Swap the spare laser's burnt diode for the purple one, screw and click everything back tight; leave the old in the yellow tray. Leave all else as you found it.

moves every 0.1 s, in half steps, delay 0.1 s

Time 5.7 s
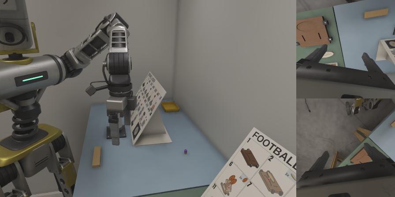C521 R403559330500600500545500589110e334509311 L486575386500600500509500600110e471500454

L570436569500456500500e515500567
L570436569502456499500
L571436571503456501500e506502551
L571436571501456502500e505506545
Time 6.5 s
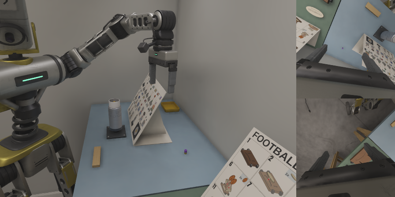C521 R403559330500600500545500589110e334509311 L517547417499600500445500583110e473500473

L566454565500462500500
L551476550502470499500
L533494532502480499500
L516502514
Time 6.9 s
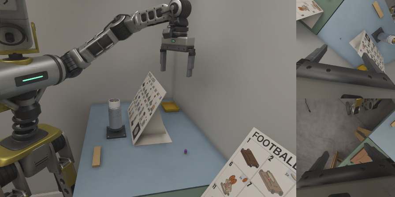C521 R403559330500600500545500589110e334509311 L529540428499600500427500569110e474501472

hold
hold
hold
L500500500
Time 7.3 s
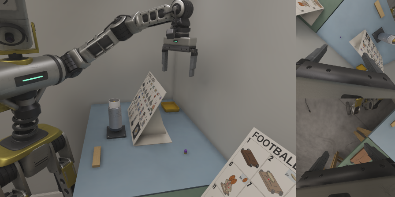C521 R403559330500600500545500589110e334509311 L529541428499600500427500568110e474502472

hold
B499500505
L500500500500498500500 B499500514
B500500524
L501500502 B500500533
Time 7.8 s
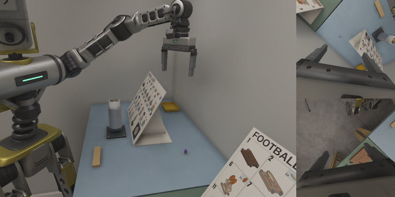C521 R406559330500600500542500591110e338509310 L529540433500600500424500565110e472502475

R503500501 B500500542
L499500503 B500500550
B500500557
B500500564
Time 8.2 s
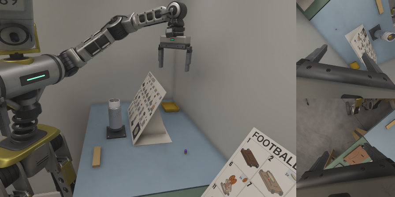C521 R419559336500600500530500595110e356509306 L527541454500600500416500555110e464502490

L501500502 B500500570
L499500503 B500500574
R501500502 B500500577
B500500579
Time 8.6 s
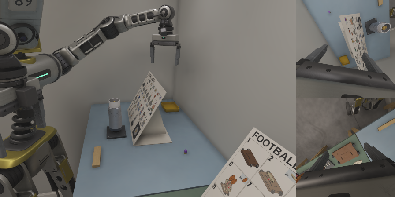C521 R437559347500600500508500600110e383509304 L517541486500600500406500535110e448502508

B500500580
B500500580
B500500578
B500500575
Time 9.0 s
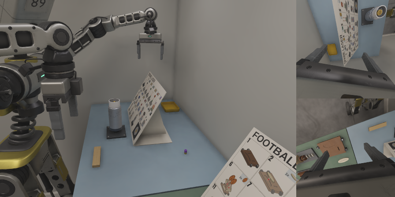C521 R455559365500600500484500599110e413508310 L499541519500600500401500512110e426502523

B500500571
B500500566
B500500560
B500500553
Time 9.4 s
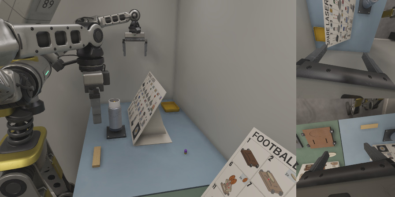C521 R466559383500600500464500593110e436508320 L477541542500600499400500490110e405502531

L502500499 B500500545
R501500497 B500500537
L501500497 B500500528
L501500497 B500500518
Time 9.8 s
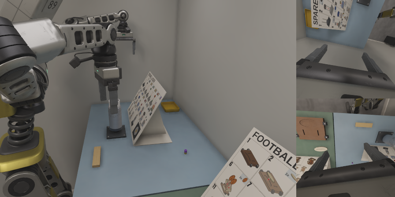C521 R471559395500600500452500588110e448509327 L461541555500600499403500478110e393502534

R499500498 L504500498 B500500508
hold
hold
hold
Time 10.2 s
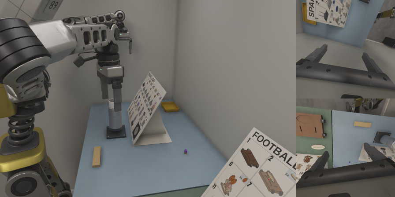C521 R472559397500600500450500587110e449509328 L459541556500600499403500475110e392502534

hold
hold
R502500499503502501500
R504502498505508502500
R508504498505514502500
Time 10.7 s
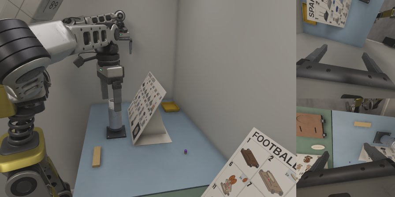C521 R472559396500600501450499587110e449510328 L459541556500600499403500475110e392502534

R512504498509520504500
R515506499514524506500
R517510498517528507500
R519512501519532510500e504554482
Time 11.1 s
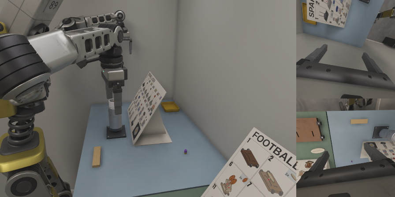C521 R475561396497599510466489593110e450519324 L459541556500600499403500475110e392502534

R520516508519536515500e509558486
R521520514520536517500e517568493
R520526521520536521500e520576496
R519528531519536524500e529582507
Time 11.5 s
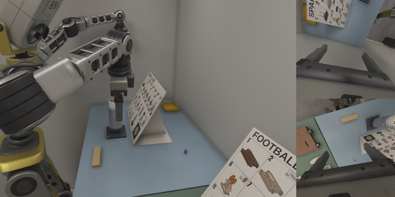C521 R479565398491596527494472596110e453534322 L459541556500600499403500475110e392502534

R516528543518534526500e537586519
R514530556515530528500e545582535
R507528569511524530500e549576546
R500524581507520530500e554568560
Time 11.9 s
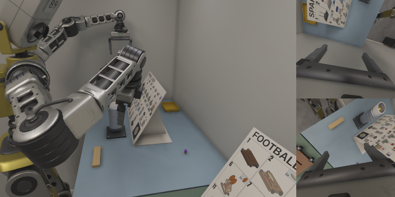C521 R482571409480588542524462590110e462552329 L459541556500600500403500475110e392502534

R494522591500518530500e559554573
R487518600495514525500e561540585
R478512604491510521500e559526595
R469508604486506516500e556510602
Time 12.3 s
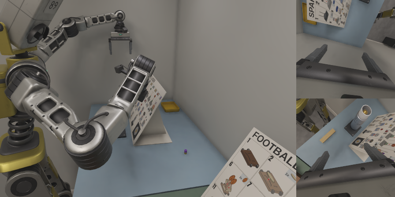C521 R481575429467583545541470586110e476561347 L459541556500600500403500475110e392502534

R463506601481506512500e551494605
R458504597478506505500e543482608
R456502589474506498500e536470607
R458504579473506492500e527460603
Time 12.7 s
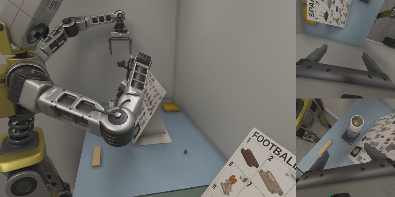C521 R472577451462587532547487588110e486558371 L459541556500600500403500475110e392502534

R459504569475506486500e517456597
R464504560475508484500e509448590
R470506550478510480500e502446580
R474506541481510476500e497448572
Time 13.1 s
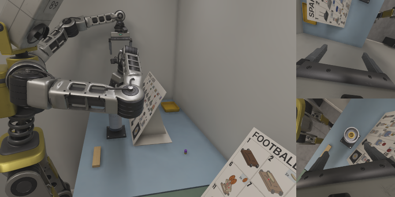C521 R464578466473595515551500586110e488547391 L459541556500600500403500475110e392502534

R481504533482508475500e492454565
R487504527486508478500e489458556
R492504523490508481500e488460542
R492504515491508482500e488466533
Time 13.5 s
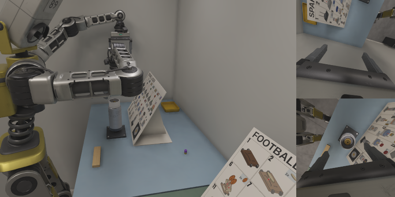C521 R460579473491599504557502582110e486537404 L459541556500600500403500475110e392501534

R497500511493506486500e489474526
R499500507495504491500
hold
hold
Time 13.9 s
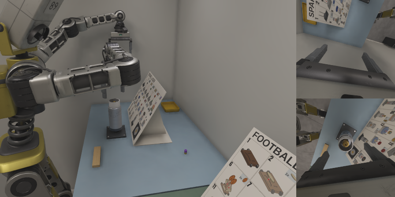C521 R460579475499600500560501580110e485534408 L459541556500600499403500475110e392502534

hold
R498512501502500499465
R497526504
R499546503
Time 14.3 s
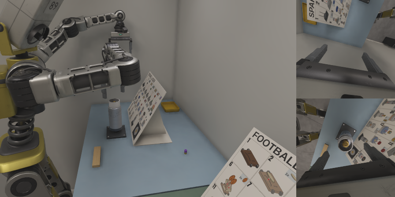C521 R460581475500600500560500580080e485535408 L459541556500600500403500475110e392502534

R498560501
R500554500
R500536500
R500518500
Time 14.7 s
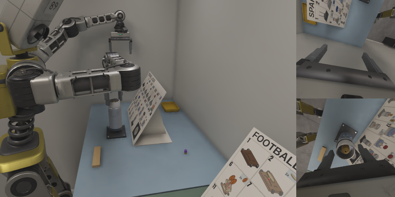C521 R459591475500600500560500580075e485540408 L459541556500600500403500475110e392502534

hold
hold
hold
R500498500500500500460
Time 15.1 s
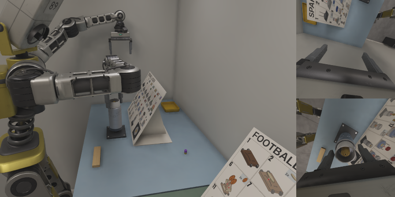C521 R459593475500600500560500580075e485541408 L459541556500600500403500475110e392502534

R500498500500500500460
R500500500500500500460
R500500500500500500490
R500500500500500500490
R500500500500500500490
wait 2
R500486500
R500468500
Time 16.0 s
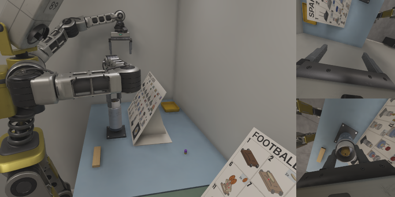C521 R459593475500600500560500580054e485541408 L459541556500600500403500475110e392502534

R500434500500510500500
R501414497500524500500
R502398495500542500500
R504396486500556500500
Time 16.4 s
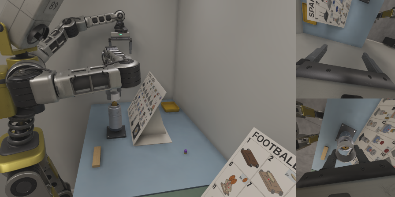C521 R460578475500600501570499572054e484532408 L459541556500600500403500475110e392502534

R506418477500550500500e494436476
R510450468500540500500e498446462
R514490459500538500500e506476452
R518526448499540503500e513506443
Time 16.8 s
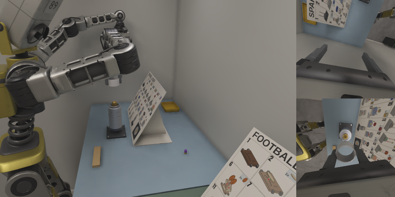C521 R461563469501600501591499542054e484522400 L459541556500600500403500475110e392502534

R521558437499550503500
R521578428500560500500
R516586428500564500500
R512586433500562500500
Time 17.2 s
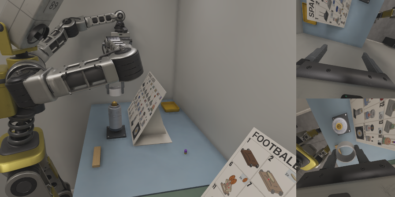C521 R465574457500600501600500509054e487526388 L459541556500600499403500475110e392502534

R506584443498558501500
R500580453498554501500
R494576463500550500500
R487574471500548500500
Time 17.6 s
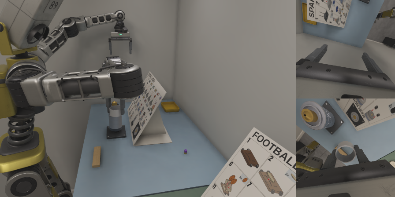C521 R466592444500600500594500465054e488535375 L459541556500600499403500475110e392502534

R477570483500546500500
R470562495500542500500
R462554509500540500500
R456550519500540500500
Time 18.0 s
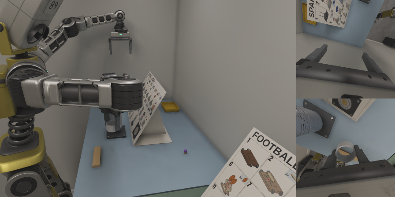C521 R462608440500600500577501436054e488543373 L459541556500600500403500475110e392502534

R448544530500542500500
R440540541500548500500
R431542554500556500500
R430546560500560500500
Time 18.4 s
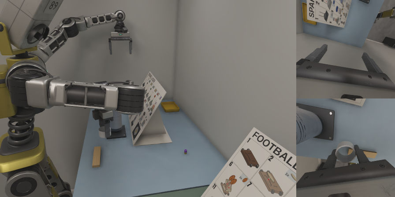C521 R450618446500600500552500414054e488551386 L459541556500600500403500475110e392502534

R445550545502550499500
R467550527502536499500
R486538512501520502500
R497526504
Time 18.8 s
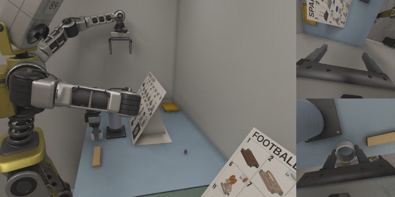C521 R439629456501600500517500402054e484562402 L459541556500600500403500475110e392502534

R502514499
hold
hold
hold
R502504499502500499514
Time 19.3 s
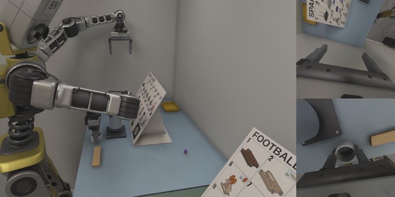C521 R438632457500600500514500401054e484564402 L459541556500600500403500475110e392502534

hold
R499504498500500500500
hold
R500498500
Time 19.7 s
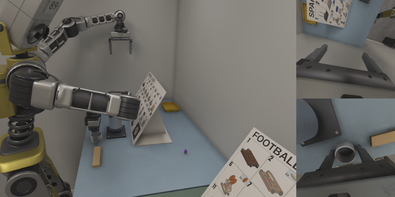C521 R438632457500600500514500401068e484564402 L459541556500600499403500475110e392502534

hold
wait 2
R500476500
R500446500500504500500
R501414502500520500500
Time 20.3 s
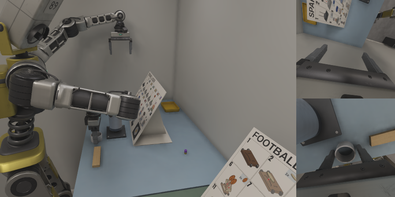C521 R438628457500600501514501401068e484561402 L459541556500600500403500475110e392502534

R503394501500538500500
R506384503500550500500e509440504
R509382509500554500470
R514386513498552501500
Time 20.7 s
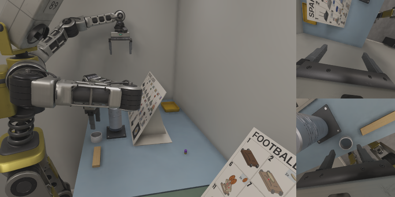C521 R439605457500600501484501401068e486549402 L459541556500600500403500475110e392502534

R521396518498548501500
R526414524500542500500
R534436530500538500500e497448504
R543460538498534501500e496448505
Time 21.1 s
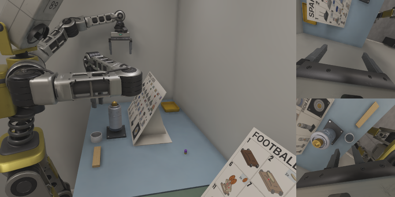C521 R444584462501600501452501412038e486538404 L459541556500600500403500475110e392502534

R552478547500534500500e494468510
R559498552500536500500e496494514
R558512551500536500500e494502519
R539520536500526500500
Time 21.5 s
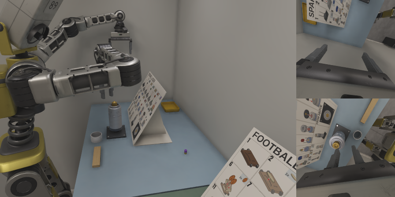C521 R456581472500600500430500428038e485534407 L459541556500600500403500475110e392502534

R517524516502514499500
R505516504502506499500
R500506500
hold
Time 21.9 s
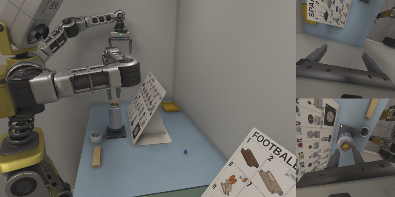C521 R460584475500600500423500436038e485536408 L459541556500600500403500475110e392502534

hold
hold
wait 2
R500514500
R500528500500498500500
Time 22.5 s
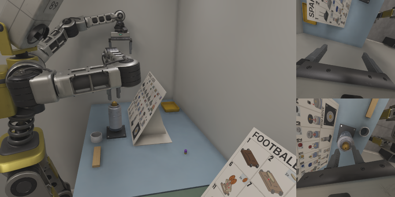C521 R459586475500600501424500436038e485536407 L459541556500600500403500475110e392502534

R500532500
R502528499
R500518500
hold
